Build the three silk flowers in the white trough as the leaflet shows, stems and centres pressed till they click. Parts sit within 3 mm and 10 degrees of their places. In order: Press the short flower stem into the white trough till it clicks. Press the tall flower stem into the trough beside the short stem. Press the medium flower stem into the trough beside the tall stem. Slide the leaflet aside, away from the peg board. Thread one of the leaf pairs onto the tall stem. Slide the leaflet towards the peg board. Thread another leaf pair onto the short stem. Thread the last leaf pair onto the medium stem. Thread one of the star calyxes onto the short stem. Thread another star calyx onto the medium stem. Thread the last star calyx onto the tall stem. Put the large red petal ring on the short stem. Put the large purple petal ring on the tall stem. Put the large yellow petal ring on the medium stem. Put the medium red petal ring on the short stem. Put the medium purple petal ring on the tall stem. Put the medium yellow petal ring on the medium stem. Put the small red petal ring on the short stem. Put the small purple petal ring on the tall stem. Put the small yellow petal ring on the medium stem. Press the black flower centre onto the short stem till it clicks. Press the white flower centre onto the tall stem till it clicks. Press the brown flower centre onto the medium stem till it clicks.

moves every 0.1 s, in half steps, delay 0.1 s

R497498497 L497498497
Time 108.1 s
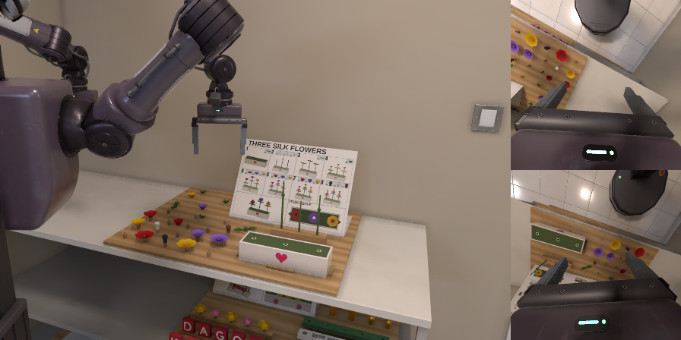C518 R483573513500600500400500496110e484495437 L378571547500600500400500496110e325478485

R497494497 L497494497
R497482497e501484504 L497482497e503486503
R497466497e501466504 L497468497e504468504
R499454496e501456504 L499456496e503460503
R499448496e497454503 L499448496e503458500
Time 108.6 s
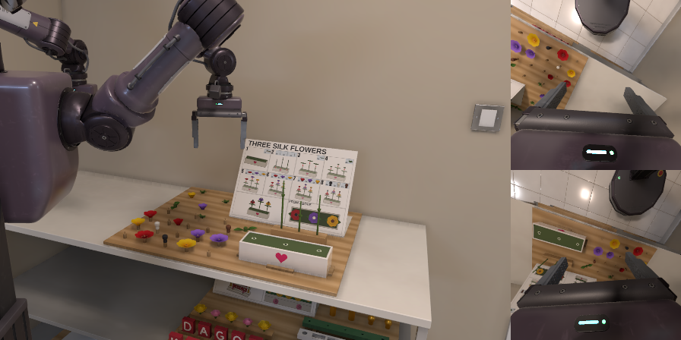C518 R482566513500600499400500496110e484489437 L378564547500600500400500496110e325472484

R499450499e499456504 L499448499e503460500
R499458499e500460506 L499458499e504462501
R499462499e501462504 L499464499e504464504
R497462497e501462504 L497464497e503464503
R497460497e501462504 L497460497e503464503
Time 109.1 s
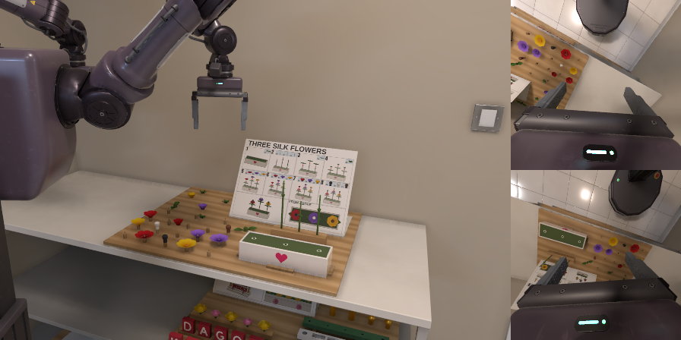C518 R483554513500600499400500496110e483477437 L378552547500600500400500496110e325461484

R497460497e501462504 L497460497e503462503
R497464497e504462504 L497466497e503464506
R497478497e506470506 L497480497e504470510
hold
hold
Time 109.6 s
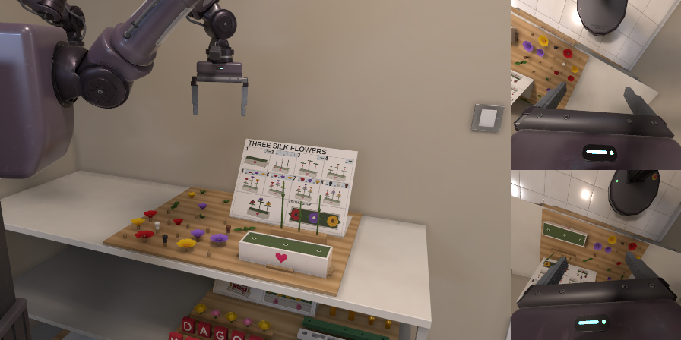C518 R482547513500600500400500496110e484469437 L378545547500600500400500496110e326452485

hold
hold
hold
B500499498
B501497488
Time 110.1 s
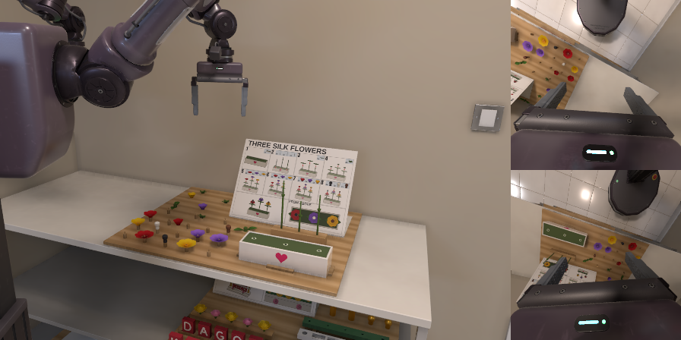C518 R483547512500600500400500496110e484469437 L378545547500600500400500496110e326453485

B503493473
L503498497 B505489458
B507486447
B507484438
B507482433
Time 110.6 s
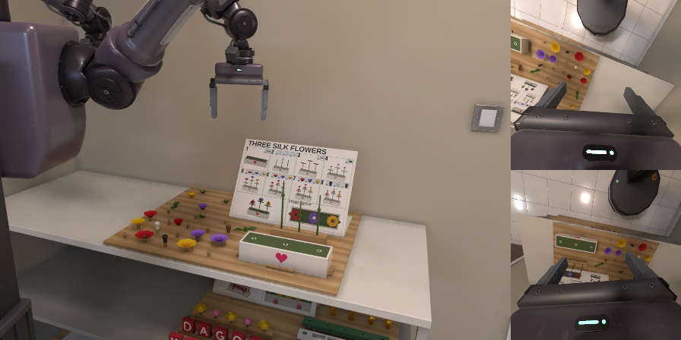C518 R503547494500600499401500516110e489469422 L407545548500600500401500516110e341453495

B508482432
B508482434
B506484441
B505487451
L494498499 B504491463
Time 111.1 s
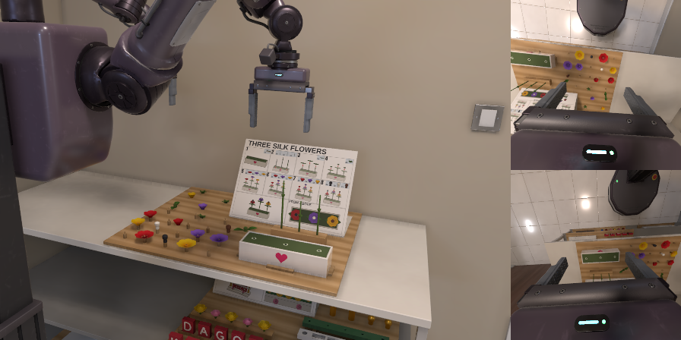C518 R521547468499600500407499536110e491469399 L439545541499600500407500536110e365452505

B503495478
B501498490
B502498489
B506496476
B509493460
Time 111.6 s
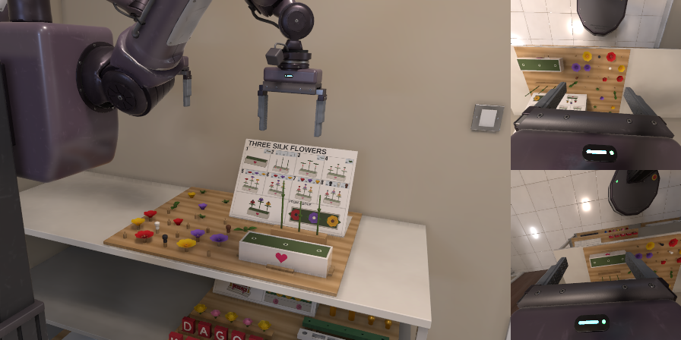C518 R524547459500600500410500543110e491469392 L447545539500600500410500543110e373452508

B512490448
B514488439
B515487433
B515487432
B514488434
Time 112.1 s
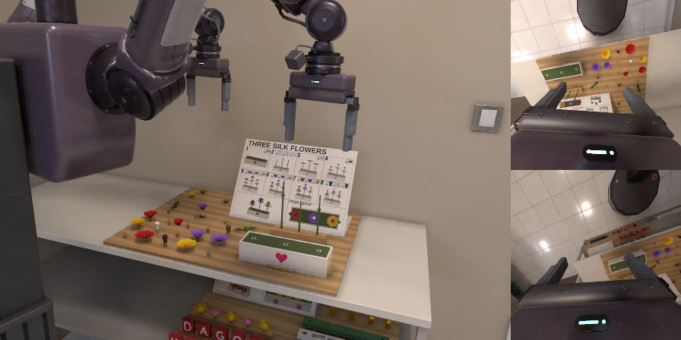C518 R536548432499600500423499563110e486469374 L480545527499600500423500563110e399453515

B512489440
B511490449
B508493462
B505496477
B502498490
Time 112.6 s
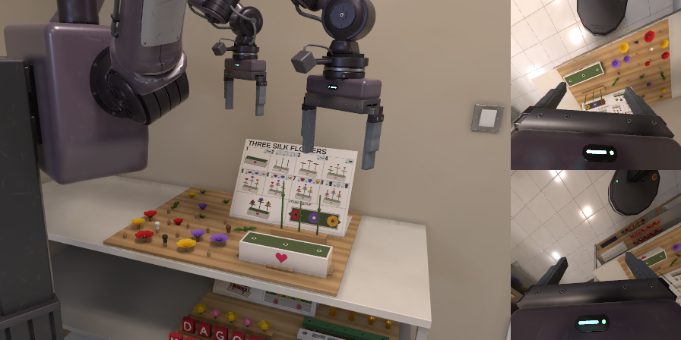C518 R538547409499600500435499576110e479469362 L500545513499600500435499576110e418452515

B503499490
B507499478
B512498461
B515497448
B518495439
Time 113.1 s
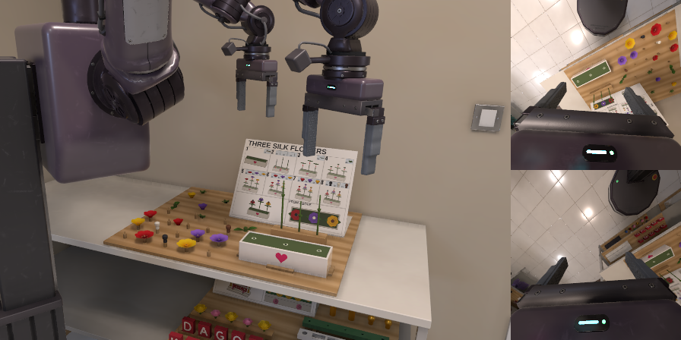C518 R536547398500600500444500583110e474469357 L510545506500600500444500583110e431453516

B519494434
B520495431
B519495434
B517495440
B514496450
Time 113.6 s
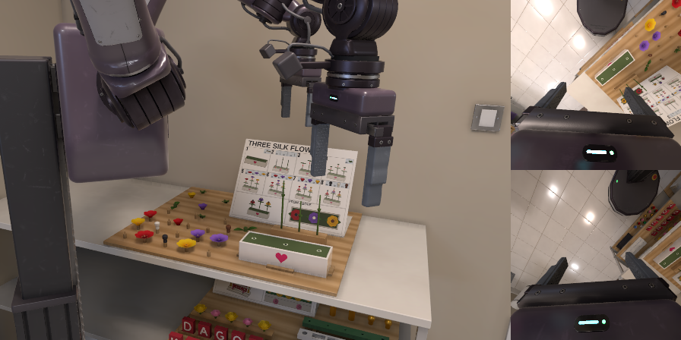C518 R531547372500600500466500594110e459469348 L533545482500600500466500594110e457452513

B511498461
B507499476
B503499491
hold
hold
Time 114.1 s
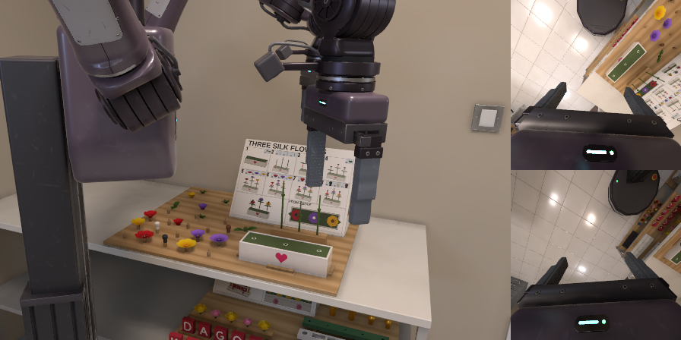C518 R528547364499600500474500597110e454469346 L538545474500600500474500597110e466452511

hold
hold
hold
hold
hold
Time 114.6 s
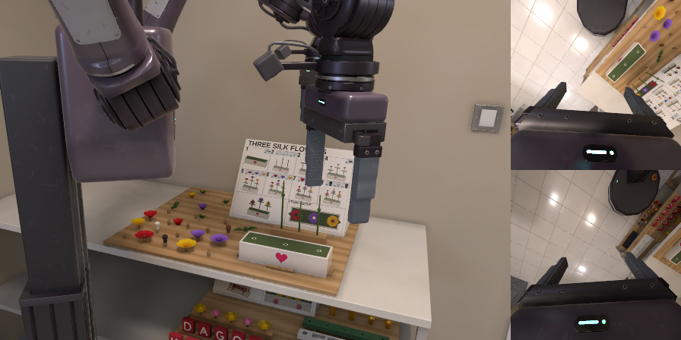C518 R528547364499600500474500597110e455469346 L538545474500600500474500597110e466453511

hold
hold
E508500
E529501
E558501
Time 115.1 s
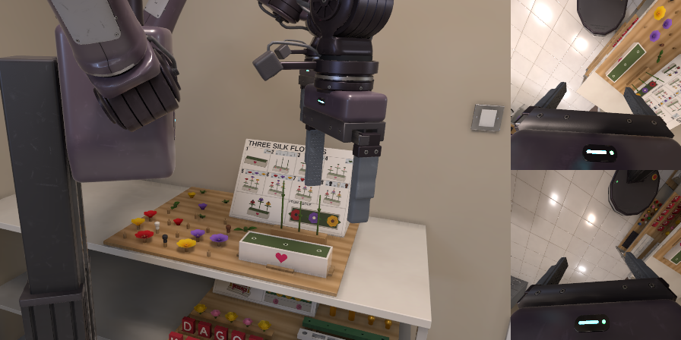C518 R528547364500600500474500597110e455469346 L538545474500600500474500597110e466452511

E590502
E618502
E638503
E649503
E649503
